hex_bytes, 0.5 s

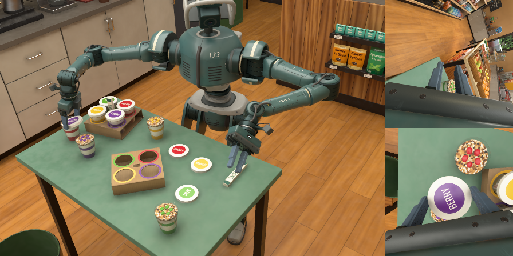R -571 895 1350, -17 98 4, 25 0 97, 86. L 84 809 910, -38 41 -83, -73 -69 -1, 24. Base. Camera 1048, -4 58 81, 100 6 0

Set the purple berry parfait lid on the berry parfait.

6078587D58BF80238B3D8800800800800800800C82800800800
